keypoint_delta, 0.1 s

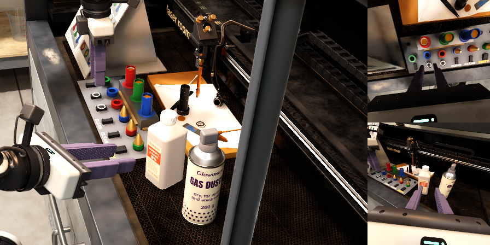R -67 585 724, 66 37 65, 70 0 -71, 41. L -155 657 1122, 1 100 0, 36 0 -93, 31. Base. Camera 726, 5 57 82, 100 -8 0

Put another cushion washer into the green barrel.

R500500500 L497515498498499500498500500
